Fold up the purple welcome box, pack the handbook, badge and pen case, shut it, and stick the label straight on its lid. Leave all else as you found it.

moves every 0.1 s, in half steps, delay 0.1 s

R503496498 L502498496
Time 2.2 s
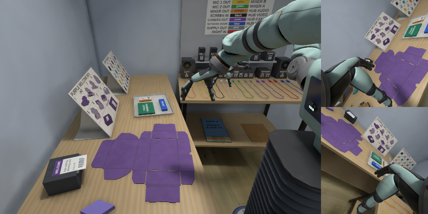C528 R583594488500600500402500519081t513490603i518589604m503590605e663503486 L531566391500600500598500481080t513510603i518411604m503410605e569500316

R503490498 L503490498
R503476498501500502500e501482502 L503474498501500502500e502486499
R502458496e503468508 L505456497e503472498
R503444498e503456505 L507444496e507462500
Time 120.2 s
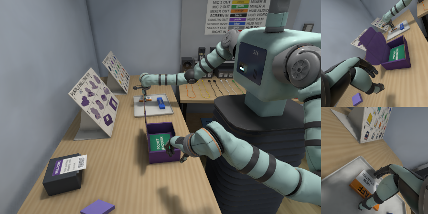C528 R467641545500600502485498599076t513495604i518584605m504584605e546590515 L511606362492598518574518435027t512481605i517441605m504441605e596590318

hold
hold
hold
Rt500505500i500495500m500495500
hold
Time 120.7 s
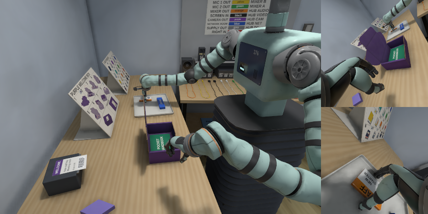C528 R467642545500600502485498599076t512495604i518583605m504584605e545589514 L511606362492598518574518435027t512481605i517441605m504441605e596590318

Rt500506500m500495500
Rt501506500i500496499m500495500
Rt500507500i500496499m500495500
Rt500507500i500495500m500495500
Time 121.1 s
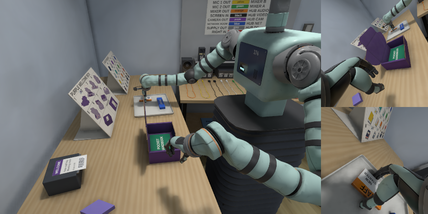C528 R467642545500600502485498599067t512498604i518578605m504578605e545589514 L511606362492598518574518435027t512481605i517441605m504441605e596590318

Rt500507500i500493500m500495500
Rt500507500i500493500m500495500
Rt500507500i500494500m500495500
Rt500503500i500500501m500495500
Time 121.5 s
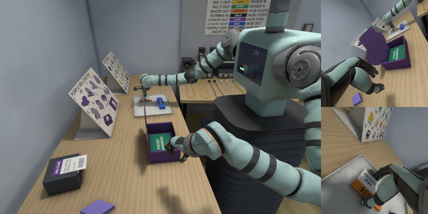C528 R467641545500600502485498599056t512503604i518571605m504572605e545589514 L511606362492598518574518435027t512481605i517441605m504441605e596590318

Rt501505501i500497500m500499500
Rt501512501i500493500m500498500
Rt501519500i500489499m500496500
Rt501521499i500489499m500495499
R502496503
R502490503i499489499
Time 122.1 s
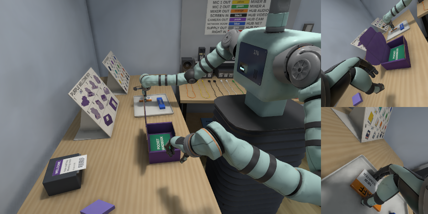C528 R467641545500600502485498599053t512504605i518570605m504571605e545589514 L511606362492598518574518435027t512481605i517441605m504441605e596590318

R503474501
R503458501t501519499
R503442501
R502428499e497496507
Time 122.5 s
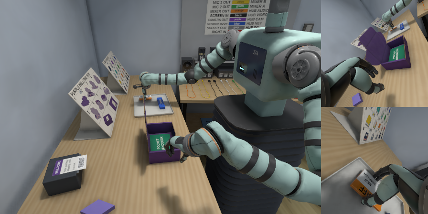C528 R467637545500600502485498599053t512505605i518570605m504571605e546590515 L511606362493598518574518435027t512481605i517441605m504441605e596590318

R511436473500492500500
R531462430500478500500
R544480399500466500500
R550486391499462498500e556546468
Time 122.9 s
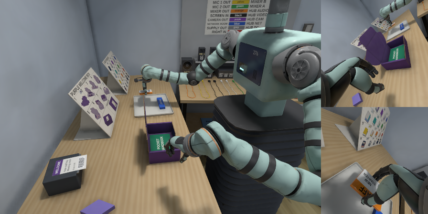C528 R470625538499600502477498597053t512505605i517570605m504571605e550594513 L511606362493598518574518435027t512481605i517441605m504441605e596590317

R549486389499464498500e550536470
R548488390499464498500
R548488390499462498500
R548488390499462498500e538524466
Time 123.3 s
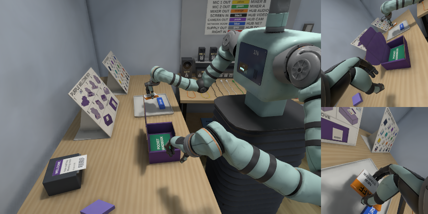C528 R480622514498600502451497587053t512505605i517570605m504571605e562603506 L511606362492598518574518435027t512481605i517441605m504441605e596590317

R547488388498462497500e532518469
R543488386498462497500e520510482
R537490385499462498500e510504489
R530494385499460498500e501504480
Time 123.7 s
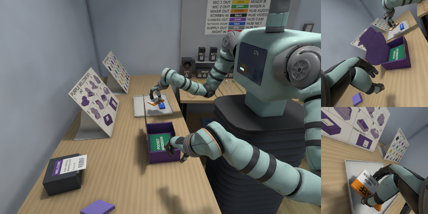C528 R490619490499600502429498570053t512505605i517570605m504571605e569607501 L511606362492598518573518435027t512481605i517441605m504441605e596590318

R522494383498460497500e486498483
R517496379496460498500e472492487
R514498379497460499500e465488487
R513498381499458498500e455484486
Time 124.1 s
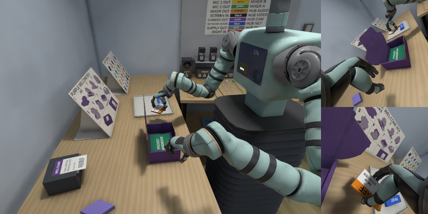C528 R495618461499600501410498543053t512505605i517570605m504571605e565606497 L511607362492598518574518435027t512481605i517441605m504441605e596590318

R513496381498458497500e453482478
R513498381496460498500e444474479
R513496381497460499500e439468476
R514496383497460499500e447470463
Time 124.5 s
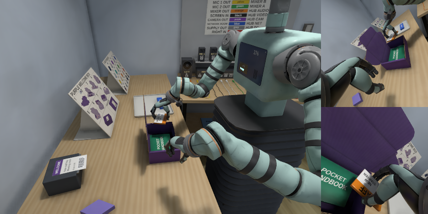C528 R498618435499600501401499513053t512505605i517570605m504571605e553601491 L511606362492598518574518435027t512481605i517441605m504441605e596590317

R510498410497468499500e464478466
R508498457497484499500e482488483
hold
hold
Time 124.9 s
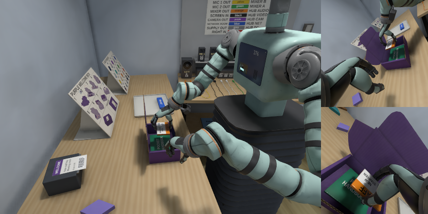C528 R499618419499600501400499495053t512505605i517570605m504571605e549598487 L511607361492598518574518435027t512481605i517441605m504441605e596590317

hold
R496534501499492498500
R491568501499484498500
R491572501
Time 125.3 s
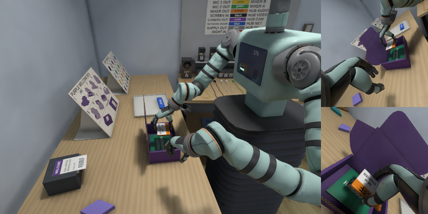C528 R499623419500600500400500491053t512505605i517570605m504571605e548597491 L511606362492598518574518435027t512481605i517441605m504441605e596590317

R494562502498496501500
R497550502e497496507
R501536502e496496505
R501522502
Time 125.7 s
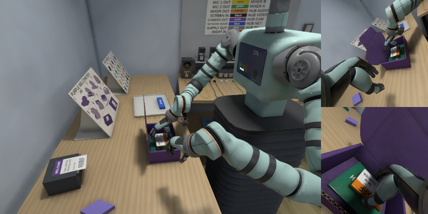C528 R497637419500600500401500488053t512505605i517570605m504571605e547597492 L511606362492598518574518435027t512481605i517441605m504441605e596590318

R501512502
R502504503
hold
hold
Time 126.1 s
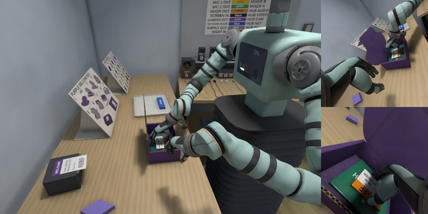C528 R497639419500600500401499488053t512505605i517570605m504571605e547597493 L511606362492598518574518435027t512481605i517441605m504441605e596590318

Rt501514499i500491499m500496500
Rt500505500i500497500m500499500
Rt500499500i500501500m500501500
Rt500499500i500501500m500502500
Rt500499500i500502500m500503500
Rt500498500i500503500m500503500
Rt500495500i500507500m500507500
Ri500509500m500508500
Rt501495500i500510500m500508501
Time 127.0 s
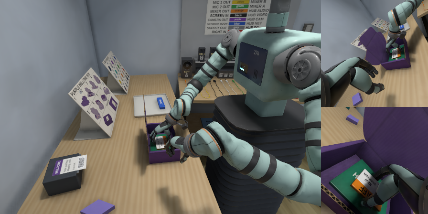C528 R497639419499600499401499488062t512500605i518573605m504575605e547597493 L511606362492598518574518435027t512481605i517441605m504441605e596590318

Rt501497500i500508500
R501500502i500503500
R504490502t500502500i500499500m500501500
R507476503t500509501i500493501m500498500
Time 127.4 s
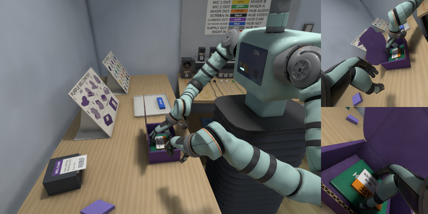C528 R497638419499600500401499488072t513497604i518582605m504580605e548597493 L511607362492598518574518435027t512481605i517441605m504441605e596590318

R507452503t500516501i500489501m500493500
R509432503t501517501i500489501m500493500
R516426502t500498499i500502499m500501500e498500489
R519432511t500491499m500504500e501500494
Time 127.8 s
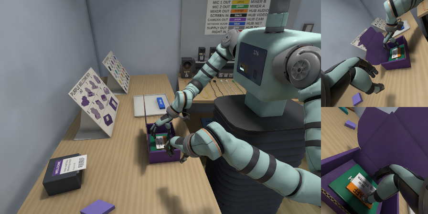C528 R499628419500600499401500488049t513511606i518572606m504574605e548597492 L511607362492598518574518435027t512481605i517441605m504441605e596590317

R509458558e509502539
R500482605e517498589
R496494629e523490612
R495494632501498502500e527480618
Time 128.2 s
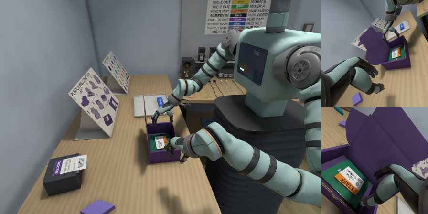C528 R500620435500600499401499488065t513501605i518578605m504578605e550598502 L511607361492598519573518435027t512481605i517441605m504441605e596590318

R495494632t500499500e533468617
R497494631e539458615
R498494628502498499500
R496496629
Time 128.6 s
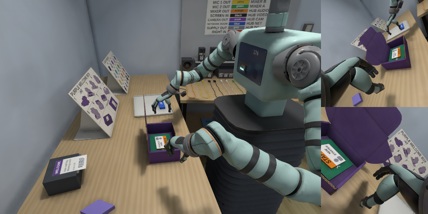C528 R499619467499600500401499486066t513500605i518579605m504578605e561588534 L511607362492598518574518435027t512481605i517441605m504441605e596590318

R496496629
R496496629500500500500
R495496628501498502500
R495496628501498502500
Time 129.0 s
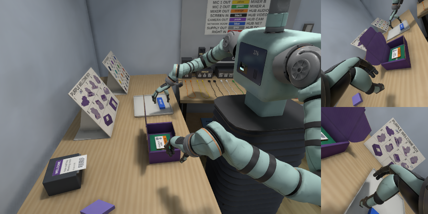C528 R498619492499600500401499485066t513500605i518579605m504578605e570577549 L511606362492598518573518435027t512481605i517441605m504441605e596590317

R497496626
R496502622
R497526605500498500500
R499546582499498503500
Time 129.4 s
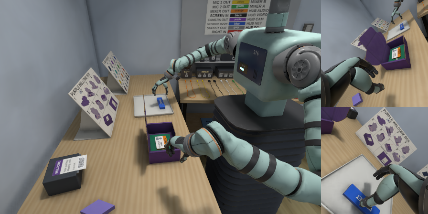C528 R496621522499600500401499483066t513500605i518579605m504578605e582558561 L511606362492598518574518435027t512481605i517441605m504441605e596590318

R499534546
R502512513
R503500501
hold
